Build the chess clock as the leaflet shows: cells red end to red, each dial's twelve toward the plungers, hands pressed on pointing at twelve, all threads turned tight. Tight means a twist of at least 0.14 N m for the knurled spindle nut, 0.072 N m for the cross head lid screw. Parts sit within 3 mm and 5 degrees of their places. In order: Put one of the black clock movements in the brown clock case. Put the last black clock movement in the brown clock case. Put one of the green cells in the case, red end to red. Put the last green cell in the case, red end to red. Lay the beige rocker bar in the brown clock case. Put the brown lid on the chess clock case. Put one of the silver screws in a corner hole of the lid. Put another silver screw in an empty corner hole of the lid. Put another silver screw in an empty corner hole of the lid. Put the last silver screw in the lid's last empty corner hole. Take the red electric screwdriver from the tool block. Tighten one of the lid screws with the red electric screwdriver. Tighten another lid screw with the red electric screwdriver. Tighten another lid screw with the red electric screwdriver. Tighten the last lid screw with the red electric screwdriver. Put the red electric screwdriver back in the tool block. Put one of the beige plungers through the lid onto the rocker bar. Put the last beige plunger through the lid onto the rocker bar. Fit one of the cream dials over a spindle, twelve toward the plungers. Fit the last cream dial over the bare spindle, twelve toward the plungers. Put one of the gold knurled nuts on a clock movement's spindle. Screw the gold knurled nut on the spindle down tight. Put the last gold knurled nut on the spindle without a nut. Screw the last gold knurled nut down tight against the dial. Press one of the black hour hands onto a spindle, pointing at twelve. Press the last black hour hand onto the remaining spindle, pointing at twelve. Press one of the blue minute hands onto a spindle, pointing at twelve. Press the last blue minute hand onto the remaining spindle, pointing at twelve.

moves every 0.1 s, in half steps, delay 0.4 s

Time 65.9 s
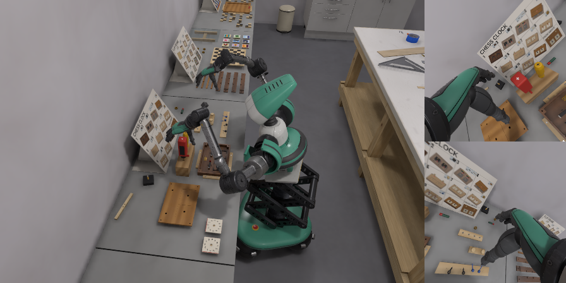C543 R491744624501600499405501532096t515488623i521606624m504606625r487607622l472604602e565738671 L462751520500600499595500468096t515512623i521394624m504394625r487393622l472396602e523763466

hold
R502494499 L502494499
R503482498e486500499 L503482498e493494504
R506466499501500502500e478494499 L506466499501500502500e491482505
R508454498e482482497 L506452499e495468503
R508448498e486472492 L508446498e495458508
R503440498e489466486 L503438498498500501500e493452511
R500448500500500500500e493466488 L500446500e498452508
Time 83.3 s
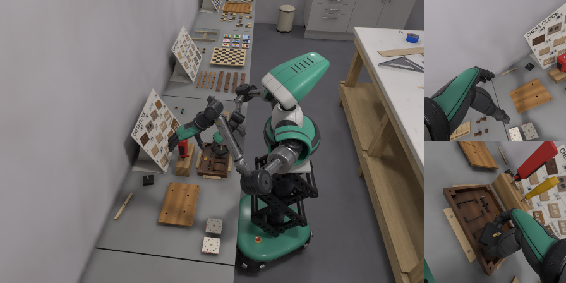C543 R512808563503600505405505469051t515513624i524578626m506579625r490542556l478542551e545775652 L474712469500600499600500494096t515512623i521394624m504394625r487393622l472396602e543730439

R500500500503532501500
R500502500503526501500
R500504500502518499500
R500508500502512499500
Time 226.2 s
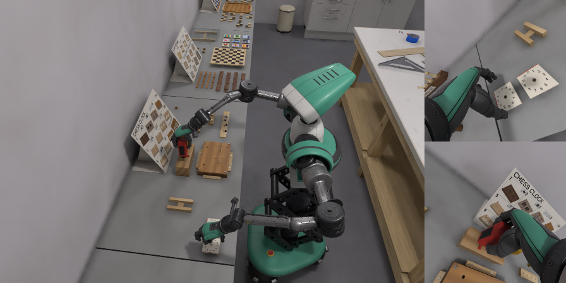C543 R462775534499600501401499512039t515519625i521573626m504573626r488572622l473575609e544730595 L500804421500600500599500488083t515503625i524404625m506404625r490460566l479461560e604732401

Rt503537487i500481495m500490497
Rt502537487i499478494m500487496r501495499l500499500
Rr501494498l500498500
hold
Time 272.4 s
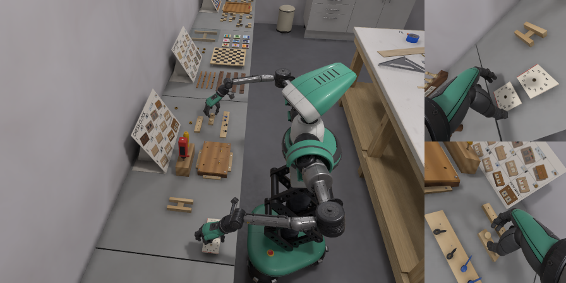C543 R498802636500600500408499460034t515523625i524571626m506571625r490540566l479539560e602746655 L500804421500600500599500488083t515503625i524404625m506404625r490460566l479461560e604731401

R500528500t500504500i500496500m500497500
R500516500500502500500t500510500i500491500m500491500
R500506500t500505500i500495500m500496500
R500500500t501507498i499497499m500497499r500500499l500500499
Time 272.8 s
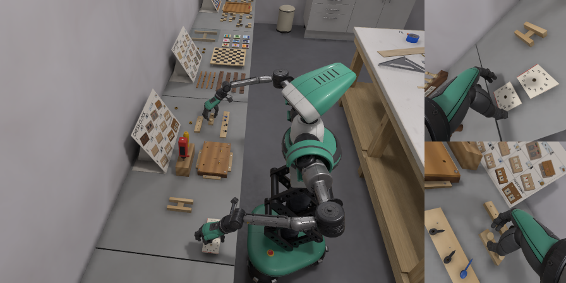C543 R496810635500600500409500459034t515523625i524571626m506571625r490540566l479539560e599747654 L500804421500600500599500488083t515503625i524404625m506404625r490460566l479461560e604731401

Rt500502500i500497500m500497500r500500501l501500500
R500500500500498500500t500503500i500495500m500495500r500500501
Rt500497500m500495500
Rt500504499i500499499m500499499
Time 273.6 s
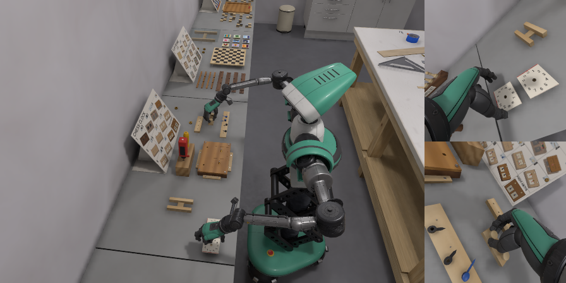C543 R495812635500600500409500459017t515529624i524561625m507562625r490540566l479539560e598748654 L500804421500600500599500488083t515503625i524404625m506404625r490460566l479461560e604731401

R500480500
R500464500r499500497l501501498
R500456500r499500497l500500498
R500456493
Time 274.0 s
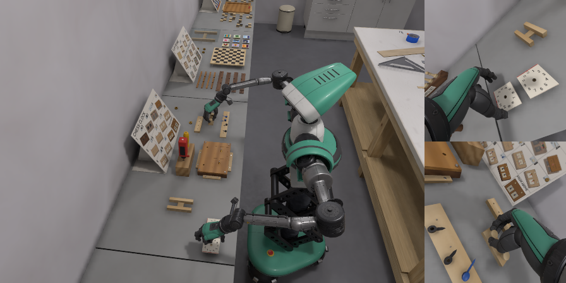C543 R496812635500600500409501459014t515533624i524562625m506562625r491540562l479539556e599748654 L500804421500600500599500488083t515503625i524404625m506404625r490460566l479461560e604731401

R498462462r500501497l500500498
R495470426
R491480390
R491484370r500501499l500501499
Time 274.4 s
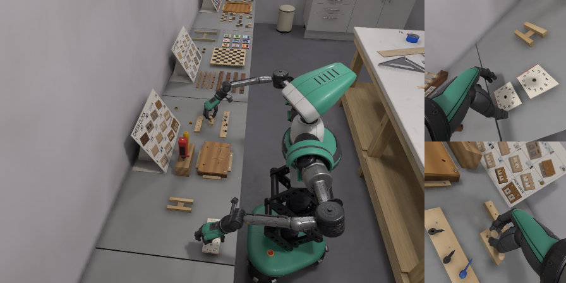C543 R496804635500600501409500459014t515533624i524561625m507562625r490540559l479539554e600746655 L500804421500600500599500488083t515503625i524404625m506404625r490460566l479461560e604731401

R489490359498500501500e450502484
R489492359e443500479
R490496358m499493497r500501499l500501499e434504472
R490500358e427506465
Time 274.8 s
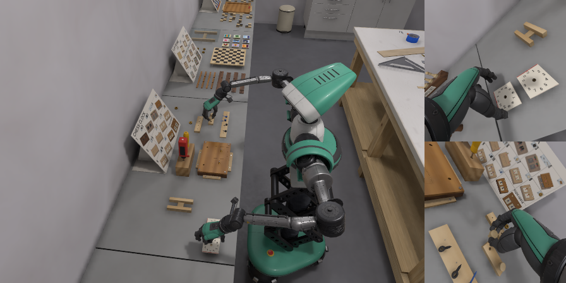C543 R495800619501600501409501459014t515533624i524561625m507562625r490541557l479540552e595746653 L500804421500600500599500488083t515503625i524404625m506404625r490460566l479461560e604731401

R490500358
R489500359
R490504358
R492506360499500503500
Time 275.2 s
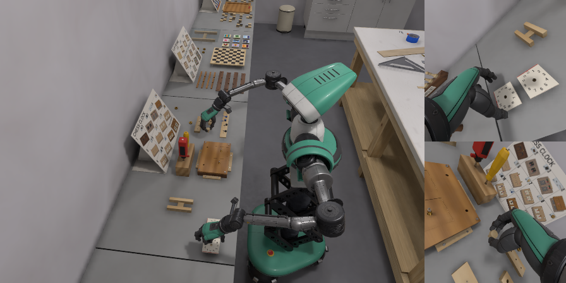C543 R493799589500600500409500459014t515533624i524561625m506562625r490542556l478541551e581747648 L500804421500600500599500488083t515503625i524404625m506404625r490460566l479461560e604731401

R492508369e428508425
R492508383
R493508413
R497510441
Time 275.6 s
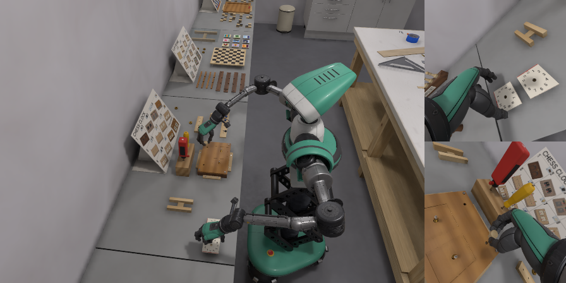C543 R490800557500600500409500459014t515533624i524561625m506562625r490542556l478541551e564750635 L500804421500600500599500488083t515503625i524404625m506404625r490460566l479461560e604731401

R499506472
hold
hold
hold
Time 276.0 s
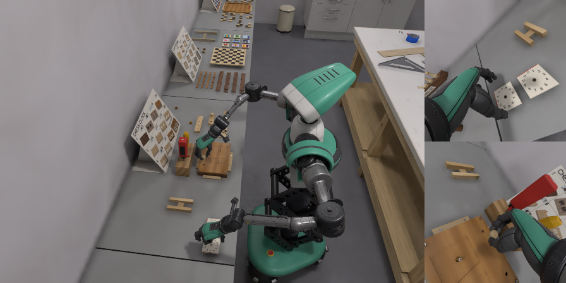C543 R489801538500600500409500459014t515533624i524561625m506562625r490542556l478541551e554752622 L500804421500600500599500488083t515503625i524404625m506404625r490460566l479461560e604731401

hold
hold
hold
hold
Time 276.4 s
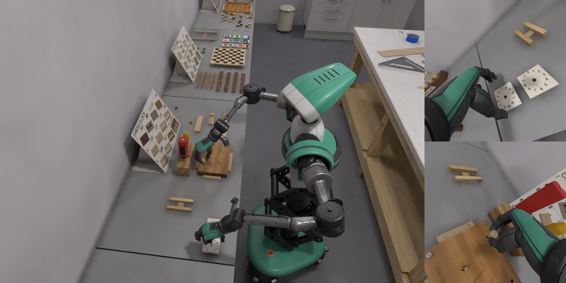C543 R489802536500600500409500459014t515533624i524561625m506562625r490542556l478541551e554752621 L500804421500600500599500488083t515503625i524404625m506404625r490460566l479461560e604731401

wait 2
R503508501498500501500
R504514502496500505500
R504518502
R501514502
hold
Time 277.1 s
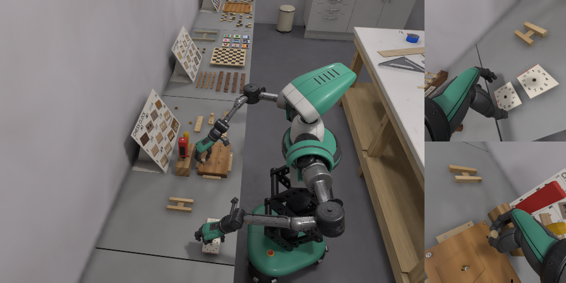C543 R489802536499600499409499459014t515533624i524561625m506562625r490542556l478541551e554752621 L500804421500600500599500488083t515503625i524404625m506404625r490460566l479461560e604731401

R500502500
hold
hold
hold
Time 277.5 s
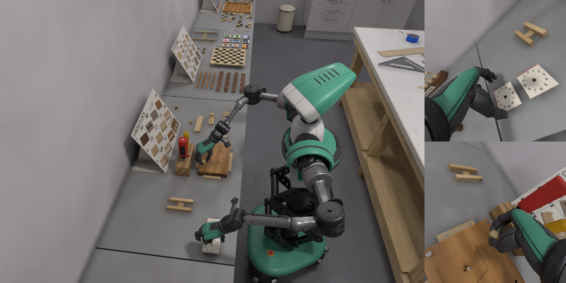C543 R489805536497600498409497459013t515533624i524561625m506562625r490542556l478541551e555754622 L500804421500600500599500488083t515503625i524404625m506404625r490460566l479461560e604731401

R500494500
R500486500
R500486500
hold
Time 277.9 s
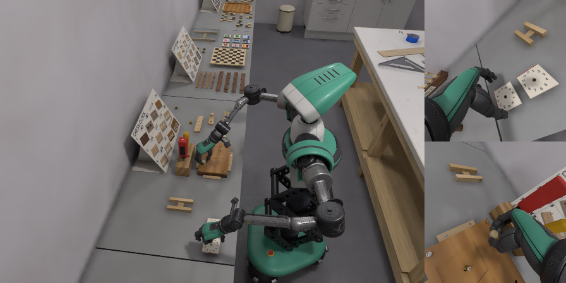C543 R489805536497600498409497459013t515533624i524561625m506562625r490542556l478541551e555754622 L500804421500600500599500488083t515503625i524404625m506404625r490460566l479461560e604731401

hold
hold
hold
hold
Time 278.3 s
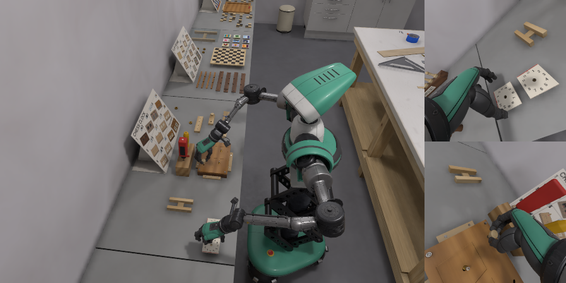C543 R489803536498600498409497460013t515533624i524561625m506562625r490542556l478541551e555753622 L500804421500600500599500488083t515503625i524404625m506404625r490460566l479461560e604731401

hold
Ri498492497m500494498r499501500
hold
R500502500
R500508500
R501510502498500501500
R501510502
R498508501
R500504500
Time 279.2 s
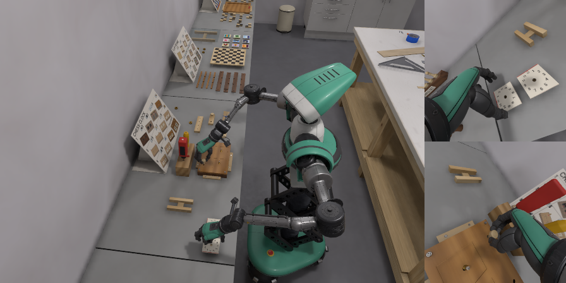C543 R489803536498600498409497459014t515533624i523561625m506562625r490543556l478541551e555754622 L500804421500600500599500488083t515503625i524404625m506404625r490460566l479461560e604731401

hold
hold
hold
hold
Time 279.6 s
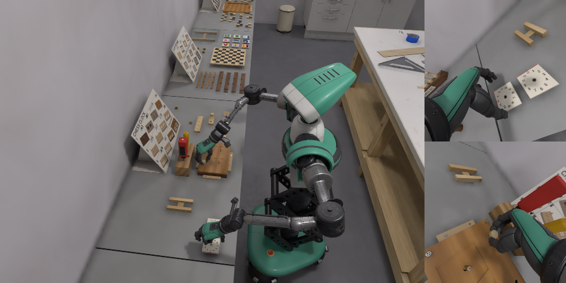C543 R489805537497600497409496460014t515533624i523561625m506562625r490543556l478541551e555755623 L500804421500600500599500488083t515503625i524404625m506404625r490460566l479461560e604731401

R500508500t501507498i499495499m500496499
R500516500t500501500i500499500m500499500e499500498
R502514499t500499500i500501500m500501500
Rt500499500i500502500m500502500
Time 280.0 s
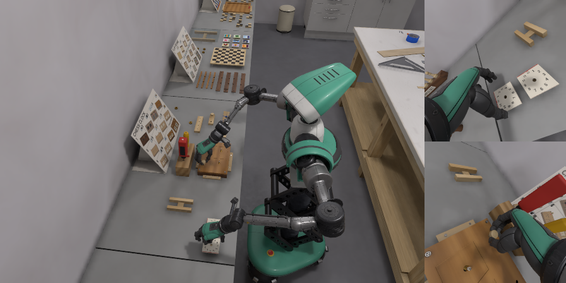C543 R489806537497600497409496460014t515533624i523562625m506562625r490543556l478541551e555755623 L500804421500600500599500488083t515503625i524404625m506404625r490460566l479461560e604731401

Rt500498500i500502500m500502500
R501496502t500498500i500502500m500503500
R499478503t500492500i500507500m500508500r500499502l501499502
R500458512t500492500i500507500r500500504l501498505
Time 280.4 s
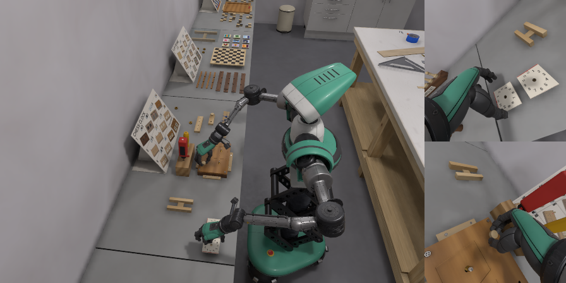C543 R489808536497600497409496460017t515531624i523563626m506563625r490543556l478541551e555755622 L500804421500600500599500488083t515503625i524404625m506404625r490460566l479461560e604731401

R504456552i500506500r500499504l500499504
R506468595t501498500i500501500m501500500r501497504
R509482626501502497500m500499500r500497504l500500502e565480580
R511488636r500499505e572480575
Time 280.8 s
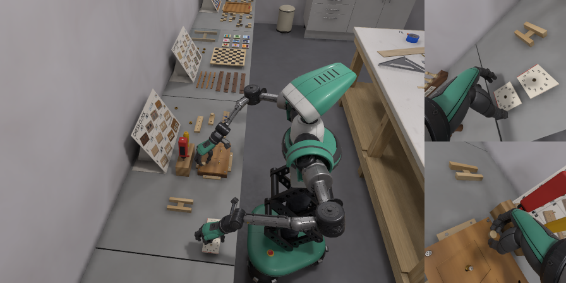C543 R489805537497600497409496460028t514526624i523568626m506570626r490542557l478541552e555753623 L500804421500600500599500488083t515503625i524404625m506404625r490460566l479461560e604731401

R510492639e582484572
R509496637l500500502e583488562
R511498636502498499500i500501500
R511498636502500496500
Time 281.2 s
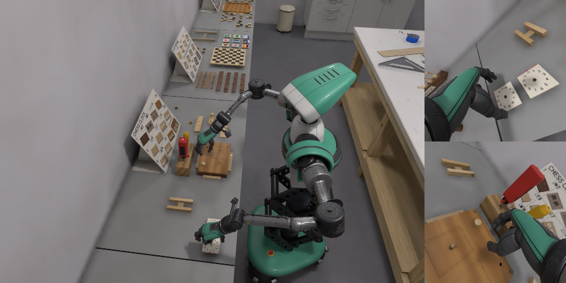C543 R491799560497600498408497460033t515523624i523571626m506571625r490540564l478540556e568749638 L500804421500600500599500488083t515503625i524404625m506404625r490460566l479461560e604731401

R509500637502500496500l501500501
R509502637
R511504636502500499500
R511504636l500499501
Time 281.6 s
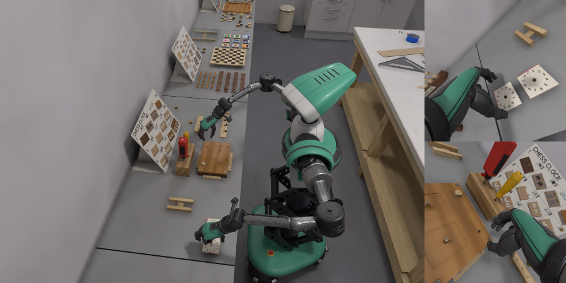C543 R493798589498600498408498460034t515523624i523571626m506571625r490540566l478540558e585747649 L500804421500600500599500488083t515503625i524404625m506404625r490460566l479461560e604731401

R511506636502500499500
R510508635
R509508626502500499500
R508510612
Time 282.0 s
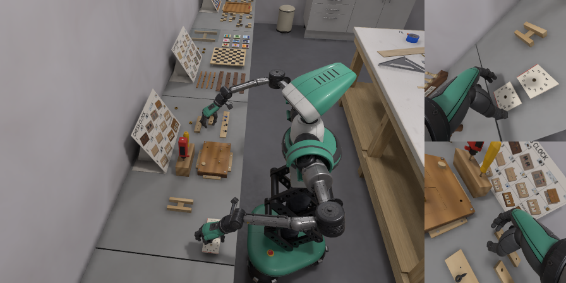C543 R495799617499600499408499460034t515523624i523572626m506571625r490540566l479539559e597746654 L500804421500600500599500488083t515503625i524404625m506404625r490460566l479461560e604731401

R507510585502500499500e498494501
R505508558
R503502528
hold
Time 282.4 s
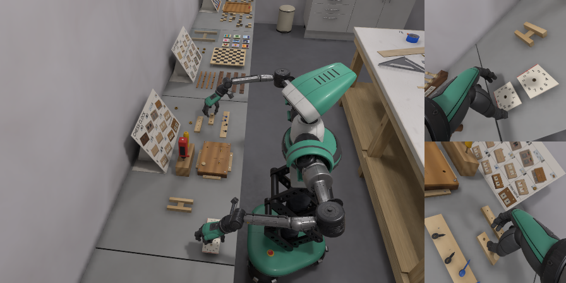C543 R497800640499600499408499460034t515523624i523572626m506571625r490540566l478539560e602746655 L500804421500600500599500488083t515503625i524404625m506404625r490460566l479461560e604731401

hold
hold
hold
R497514499
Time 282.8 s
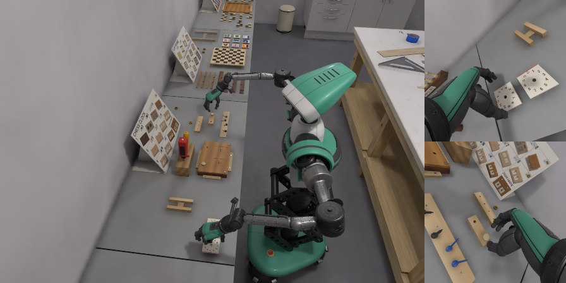C543 R497802651499600500408499460034t515523624i523572626m506571625r490540566l478539560e602745655 L500804421500600500599500488083t515503625i524404625m506404625r490460566l479461560e604731401

R496528498501500497500
R498536497
R499534498
R500532500
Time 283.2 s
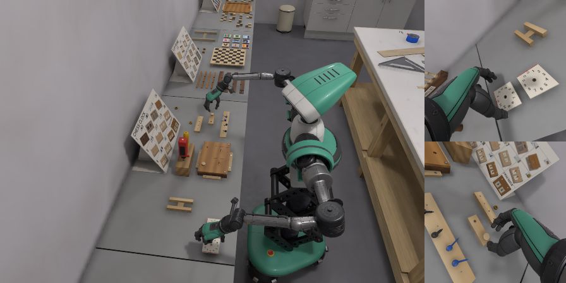C543 R497803651499600500408499460034t515523624i523572626m506571625r490540566l478539560e601745655 L500804421500600500599500488083t515503625i524404625m506404625r490460566l479461560e604731401

R501528502t500502501i500497500m500497500
R500516500t500507501i500491500m500491500
R500506500500502500500t500511500i500488500m500489500
Rt500505499i500497499m500498499
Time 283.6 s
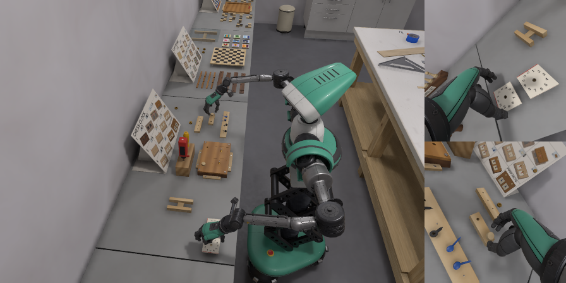C543 R497810650501600500408501460034t515523624i523572626m506571625r490540566l478539560e600747655 L500804421500600500599500488083t515503625i524404625m506404625r490460566l479461560e604731401

R500500500500498500500t500510497i500495498m500496498r500500498l501501498
Rt501514496i499493498m500493497r500500497
Rt501512497r500500497l501501497
Rm500494498r500500497
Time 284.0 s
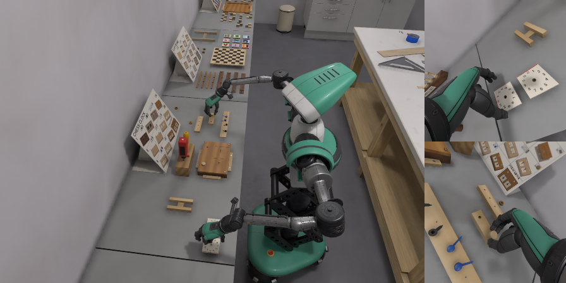C543 R497812650501600500408501461017t515530625i524562626m506562625r490540566l478539560e599748654 L500804421500600500599500488083t515503625i524404625m506404625r490460566l479461560e604731401

R502498499t501512497r500500497l500500498
Rt501512496i499494498r500500497l500500498
Rt501513496r500500497l500500498
Ri499493498m500494498r500501497l500501498
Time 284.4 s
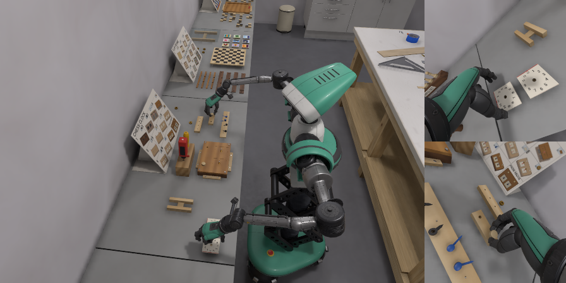C543 R497812650501600500409501460014t515532624i524561625m506561625r490540563l479540556e599748654 L500804421500600500599500488083t515503625i524404625m506404625r490460566l479461560e604731401

Rr500501497l500501498
R500496500t502513496l500501498
R500482500m500493497r500501498l500501498
R500466500
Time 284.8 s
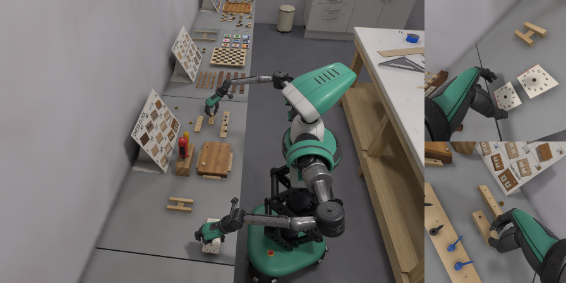C543 R497812650501600500409501459014t515533624i524561625m506561625r490541559l478540553e599748654 L500804421500600500599500488083t515503625i524404625m506404625r490460566l479461560e604731401

R500456500
R500454496r499502499
R498460466
R496470432
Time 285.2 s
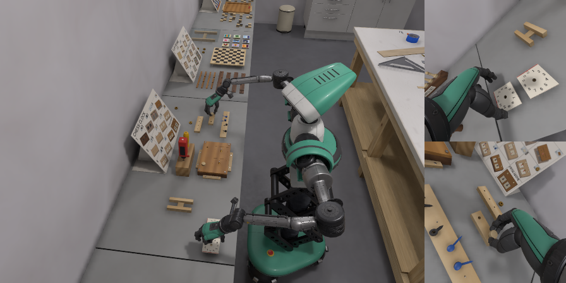C543 R497809650501600500409501459014t516532624i524561625m506561625r490542556l478542551e600747655 L500804421500600500599500488083t515503625i524404625m506404625r490460566l479461560e604731401

R494478398
R493484378
R491490367498500501500
R491494367e467496492
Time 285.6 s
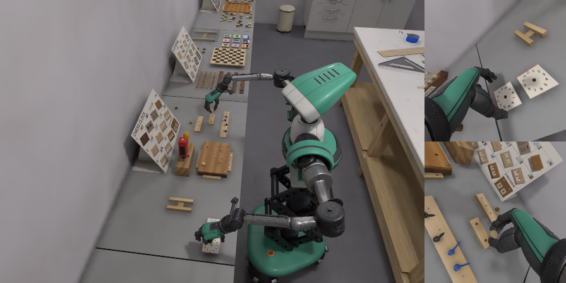C543 R497801644501600500409501459014t516532624i524561625m506561625r490543556l478542551e601745655 L500804421500600500599500488083t515503625i524404625m506404625r490460566l479461560e604731401

R493498366
R491498367499500503500
R493504366
R491506367
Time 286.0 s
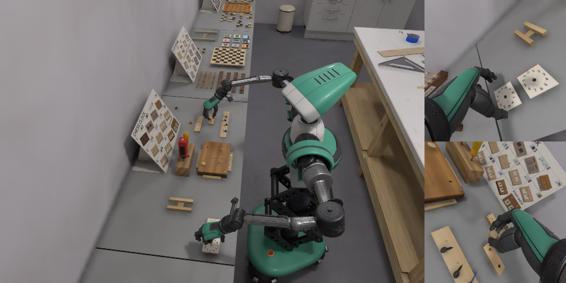C543 R495799617501600500409501460014t516532624i524561625m507561625r489543556l478542551e596746654 L500804421500600500599500488083t515503625i524404625m506404625r490460566l479461560e604731401

R493508378
R494508391e440506467
R498510419
R497508445
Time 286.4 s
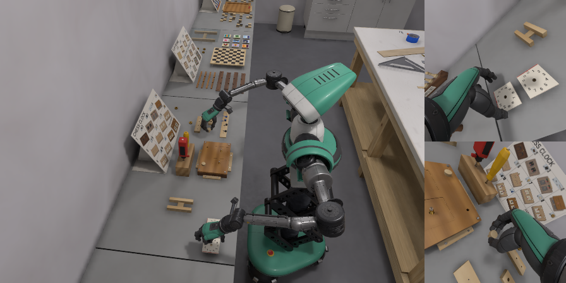C543 R494799590500600500409500460014t516532624i524561625m507561625r489543556l478542551e585747649 L500804421500600500599500488083t515503625i524404625m506404625r490460566l479461560e604731401

R499506475
R500502493
hold
hold
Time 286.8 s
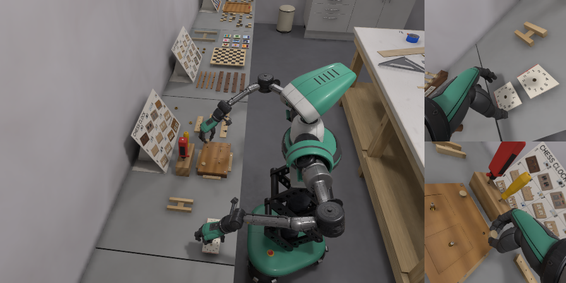C543 R493801572500600500408500460014t516532624i524561625m507561625r489543556l478542551e574749643 L500804421500600500599500488083t515503625i524404625m506404625r490460566l479461560e604731401

hold
hold
hold
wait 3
R500508500497500502500
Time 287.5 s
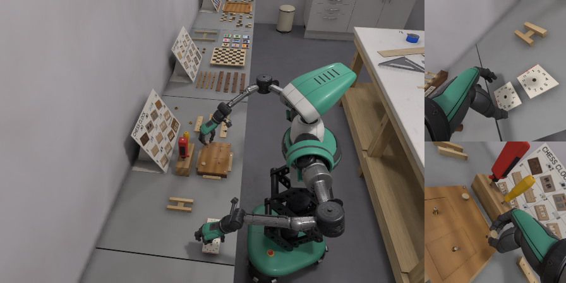C543 R493802571500600500408500460014t516532624i524561625m507561625r489543556l478542551e574749643 L500804421500600500599500488083t515503625i524404625m506404625r490460566l479461560e604731401

R501516502495500503500
R501520502
R501516502
R500508500
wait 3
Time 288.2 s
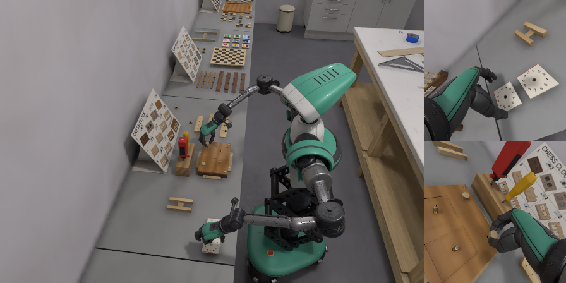C543 R493805571499600497408498460014t516532624i524561625m507561625r489543556l478542551e575751643 L500804421500600500599500488083t515503625i524404625m506404625r490460566l479461560e604731401

hold
Rm499492496 L502516499
L502532496
L502540496
L500536500
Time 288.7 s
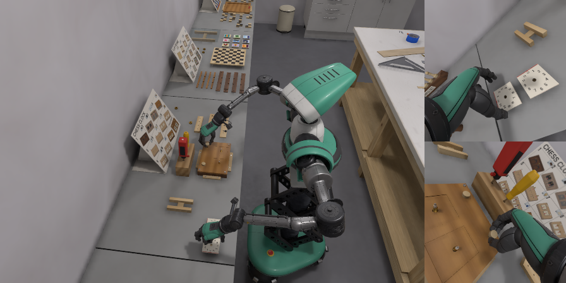C543 R492805571498600497408498460014t516532624i524561625m507561625r489543556l478542551e575751643 L500804421500600500599500488083t515503625i524404625m506404625r490460566l479461560e604731401

L501534502
L500530500t500498500i500504500m500503500
L500518500t500492500i500506500m500508500
Lt500490500i500506500m500510500
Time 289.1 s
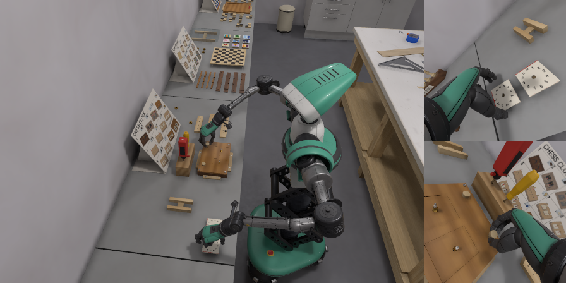C543 R493805571498600497408498460013t516532624i524561625m506560624r489543556l478542551e575751643 L500811421500600500599500488083t515503625i524404625m506404625r490460566l479461560e602732400

L500500500t500497500i500506500m500505500
Li500501500m500501500
Lt500495500i500502500m500502499r500499499l500500499
Lt500493500r500500497l501500497
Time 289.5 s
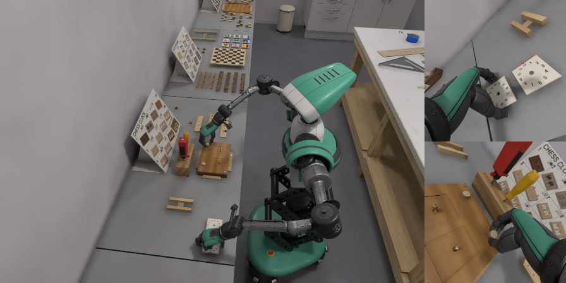C543 R492805571498600497408498460013t516532624i524561625m506560624r489543556l478542551e575751643 L500815421500600500599500488071t515496625i524410625m506411625r490460566l479461560e601733400

Lt500493500i499503500m500503500
Lt500493500i499504500m500505500r500500497l501500497
Ri498493497m500494497 Lr500500497
Lr500500497l500500498
Lm500504500l500499498
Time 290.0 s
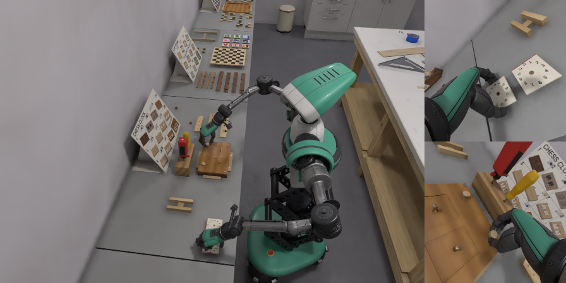C543 R493805571498600497408498460013t516532624i524561625m506560624r489543556l478542551e575751643 L500815421500600500599500488070t515496624i524411625m506411625r490460564l479461558e601733400

hold
Lr500499499l500499499
hold
R500500500t500510497i499494498m500496498 L501496502
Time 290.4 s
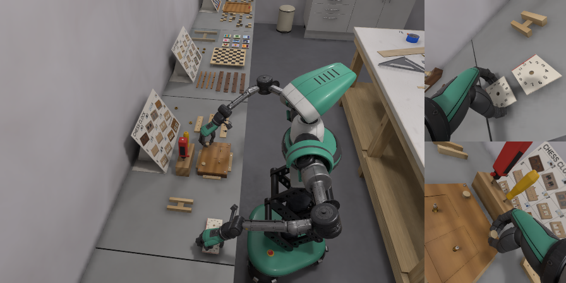C543 R492805571498600497408498460013t516532624i523561625m506560624r489543556l478542551e575751643 L500815421500600500599500488069t515496624i523411625m506412625r490460560l479461555e601733400

R500508500t500503499i500498499m500498499 L503482512r499499499l500500499
R502514499t500499500i500501500m500501500 L503466531
R503512501t500499500m500501500 L504460568500512500500
Rt500499500i500502500m500502500 L507462604500528500500t500494500i500505500m500504500r500499499
Rt500498500i500502500m500502500 L510468628500544500500t500502500i501500500m500499500r500501508l500501507
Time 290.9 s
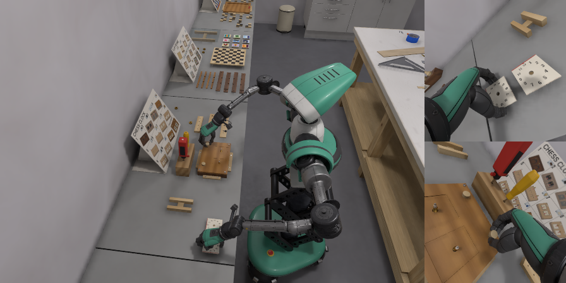C543 R492806571498600498408498460015t516531624i523562625m506560624r489543556l478542551e575751643 L501813422500600500599500488068t515495624i523412625m506412625r490459559l479459553e601733400

R500500500t500494500i500506500m500506500r500499501l500499501 L507478611500542500500
Rt500492500i500508500m500509501r500499502l500500503 L503490559500524500500r500501506
Rr500498506l500499504
Rr500499504
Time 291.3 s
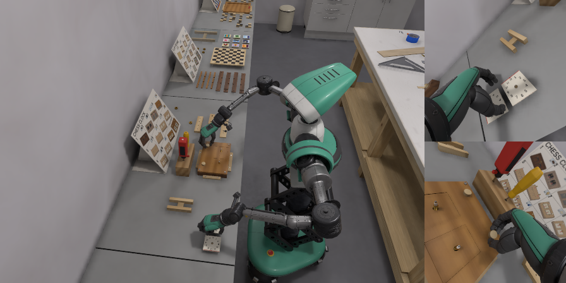C543 R493807571498600497408498460019t516530624i523564625m506563624r489543556l478542551e575752643 L502806441500600500596500471057t515488625i523417625m506416625r490459560l478460554e600734400

Rt499498500r500499506l501498505 L502500499500500500500
Rm501501500r500499505l501498503
Rr500499503l501499503
R501484502r500500502 L498498489500498500500t500506500i500494500m500494500
